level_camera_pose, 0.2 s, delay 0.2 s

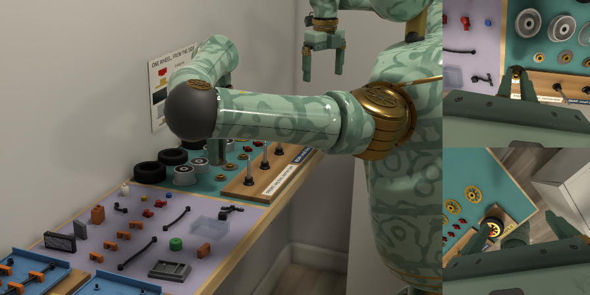R 274 428 1664, 0 100 0, 81 0 58, 110. L -16 480 1194, 0 100 0, 52 0 86, 17. Camera 558, -1 36 93, 100 1 0
R568607666500600500581500558110 L496620549500600500552500586017

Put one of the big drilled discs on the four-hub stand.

R569607666 L511612550500600500552500586009
